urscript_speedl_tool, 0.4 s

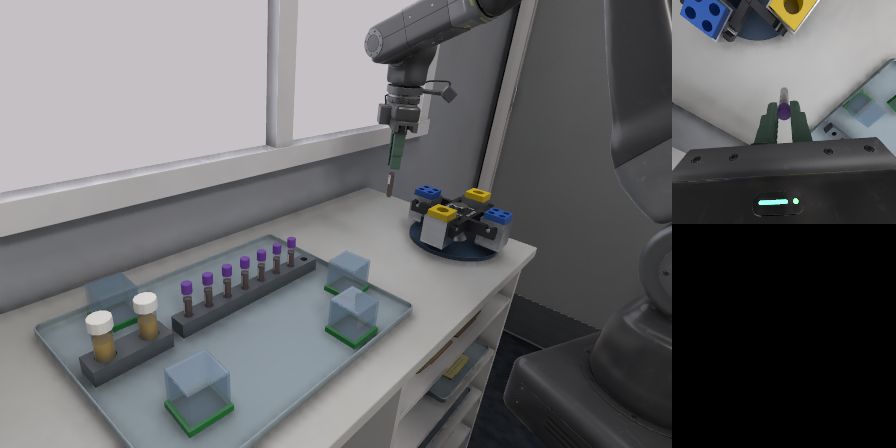R 142 248 867, 0 100 0, 6 0 -100, 14. Base. Camera 1264, 3 42 91, 100 -8 0

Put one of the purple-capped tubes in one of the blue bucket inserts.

speedl(in_tool([0.188, -0.136, -0.018, 0.00, 0.00, 0.00]), a=5)
rq_move(232)
set_base([0.000, 0.000, 0.000])
